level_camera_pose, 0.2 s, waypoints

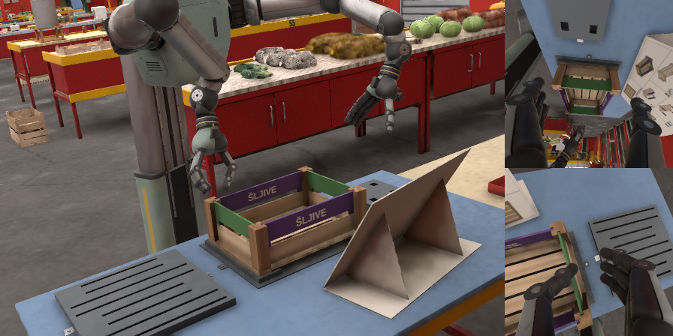R -144 508 1319, 6 85 -52, -94 -13 -33, 34, tips 0 -26 145, 23 25 147, 0 25 147, -23 25 147. L 308 470 1605, -43 86 -28, 56 1 -83, 126, tips 0 76 145, 23 -74 147, 0 -74 147, -23 -74 147. Base. Camera 722, -3 34 94, 100 10 0
R464627580506585448406487467034t500500500i500500500m500500500r500500500 L577618651457586472556501417126t500500500i500500500m500500500r500500500 B500500500

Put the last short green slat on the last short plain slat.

R452621572491585448401487496068t500482500i500517500m500518500r500519500 L577617651457586472557501418126
